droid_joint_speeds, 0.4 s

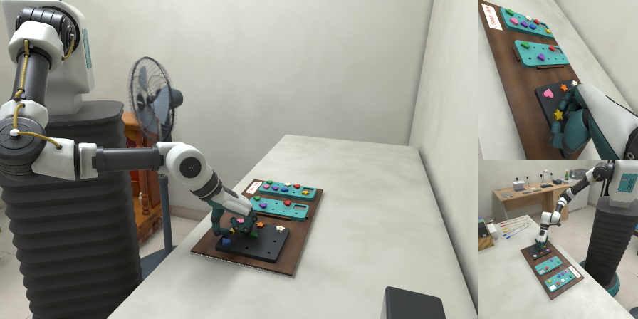R joints -12 50 101 43 -48 10, 406 -462 16, 0 0 -100, 100 2 0, 14, tips 17 27 106, 17 67 108, 7 44 74, -10 40 66, -21 39 59. Torso joints 438. Base. Camera 244 -1144 452, 23 91 -33, 97 -25 0

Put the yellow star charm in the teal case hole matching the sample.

[0.00, 0.00, 0.00, 0.00, 0.00, 0.00, 0.91, 0.002, 0.005, 0.000, 0.000, -0.008, -0.001, 0.000, 0.000, 0.000, 0.000, 0.000, 0.000, 0.000, 0.000, 0.000, 0.000, 0.000, 0.000, 0.000]
